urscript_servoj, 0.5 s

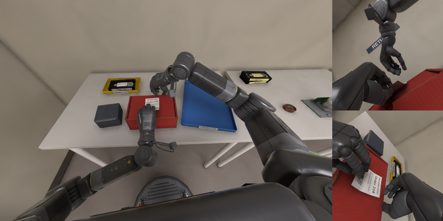R joints 68 30 -58 103 60 -75 -9, 515 -49 158, 28 -12 -95, 40 92 0, 16, tips 15 31 124, 21 63 126, 4 62 125, -13 63 122, -27 65 109. L joints 24 21 -70 121 -64 -71 75, 434 1 130, 88 -8 -47, -47 5 -88, 0, tips 15 -40 123, 21 -51 125, 4 -50 125, -12 -47 121, -28 -49 109. Torso joints 314. Base. Head -9 49. Camera 81 -12 550, 62 -10 -78, -15 -99 0
servoj([1.1851, 0.5181, -1.0103, 1.7970, 1.0470, -1.3003, -0.1617]) # right
rq_move(211) # right
set_thumb([0.015, 0.031, 0.124]) # right
set_index([0.021, 0.063, 0.126]) # right
set_middle([0.004, 0.062, 0.125]) # right
set_ring([-0.013, 0.063, 0.122]) # right
set_little([-0.027, 0.065, 0.109]) # right
servoj([0.4253, 0.3698, -1.2237, 2.1149, -1.1135, -1.2414, 1.3096]) # left
rq_move(255) # left
set_thumb([0.015, -0.040, 0.123]) # left
set_index([0.021, -0.051, 0.125]) # left
set_middle([0.004, -0.050, 0.125]) # left
set_ring([-0.012, -0.047, 0.121]) # left
set_little([-0.028, -0.049, 0.109]) # left
set_torso([0.314])
set_base([0.000, 0.000, 0.0000])
set_head([-0.1536, 0.8616])

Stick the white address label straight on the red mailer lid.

servoj([1.1700, 0.4306, -1.0530, 1.7433, 0.9728, -1.2753, -0.1285]) # right
rq_move(212) # right
servoj([0.4296, 0.3934, -1.2218, 2.1270, -1.0967, -1.2157, 1.3200]) # left
set_thumb([0.015, -0.051, 0.119]) # left
set_index([0.020, -0.045, 0.122]) # left
set_middle([0.004, -0.046, 0.123]) # left
set_ring([-0.012, -0.046, 0.120]) # left
set_little([-0.027, -0.050, 0.109]) # left
set_base([0.000, 0.000, 0.0001])
